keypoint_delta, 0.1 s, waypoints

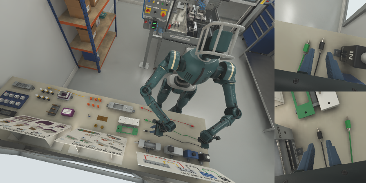R 224 1017 255, -42 90 10, 24 0 97, 27. L 640 1018 156, 42 90 -9, -22 1 -97, 27. Base. Camera 1099, 9 85 51, 99 -10 0

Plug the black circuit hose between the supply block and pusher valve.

R495515501500500498500500498 L506515496498500498498501498 B500500500
